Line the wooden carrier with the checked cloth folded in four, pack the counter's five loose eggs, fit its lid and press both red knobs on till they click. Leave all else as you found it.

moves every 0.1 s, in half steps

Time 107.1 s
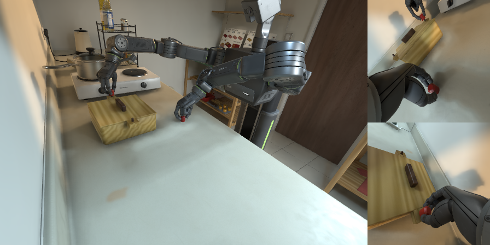C531 R430574428500600500471500404014t512526604i520553605m505553605r491536547l482535542e486537505 L510595419500600501594500535025t513478604i520440605m505440605r492466555l483467549e572521369

hold
hold
Ri498489496
hold
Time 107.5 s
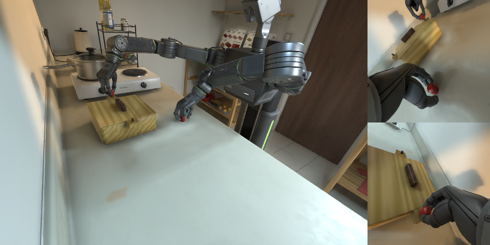C531 R430574428500600500471500404014t512526604i520553605m505553605r491536547l482535542e486537505 L510595419500600501594500535031t513482604i520439605m506439605r491466556l482467550e572522369

R504502500t500509497i499495498m500495498 Lt500496500i500504500m500504500
R504506500t500501500i501500500m500500501 L502502500
Rt500499500i500501500m500501500 Li500504500m500504500
R504504502t501499500i500502500m500502500 Lt500497500i500504500m500504500
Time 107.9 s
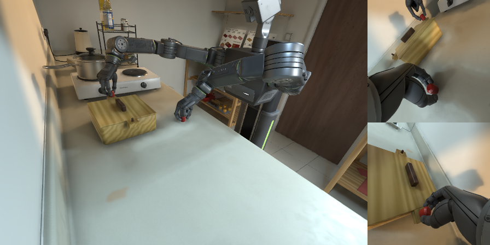C531 R430575428500600500471500404018t512524604i520554605m505555606r491536547l482535542e486538505 L510596419500600501594500535023t513479604i520443605m506443605r491466556l482467550e571522369

R504492502t501499500i500503500m500502499 Lt500497500i500504500m500504500
R504476502t500498500i500503500m500503500 Li500504500m500504500
R500466492t500493500i500507500m500507500r500500502l500499503 Lt500497500i500504500m500504500
R496470478r500499503 Lt500501500i500499500m500505500
